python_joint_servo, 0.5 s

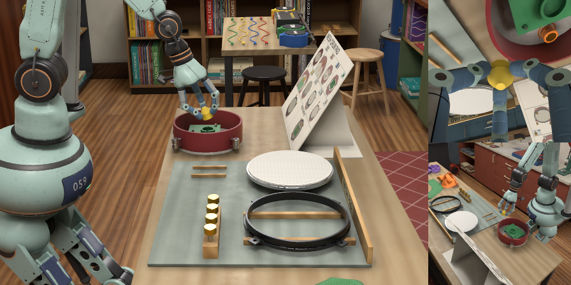R joints -21 0 131 -9 21 -29, 377 146 985, 33 12 -94, 50 82 28, 26, tips 0 -19 147, 18 11 146, -19 11 146. Torso joints 249. Base. Camera 995 -1306 1538, -35 86 -38, 93 37 -3
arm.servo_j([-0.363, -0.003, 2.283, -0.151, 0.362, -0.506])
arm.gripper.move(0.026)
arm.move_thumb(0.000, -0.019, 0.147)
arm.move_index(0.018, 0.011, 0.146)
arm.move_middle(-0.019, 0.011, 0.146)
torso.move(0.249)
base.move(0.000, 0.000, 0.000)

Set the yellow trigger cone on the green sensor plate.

arm.servo_j([-0.559, 0.182, 2.057, -0.121, 0.681, -0.628])
arm.gripper.move(0.011)
arm.move_thumb(0.000, -0.013, 0.144)
arm.move_index(0.010, 0.006, 0.143)
arm.move_middle(-0.012, 0.006, 0.143)
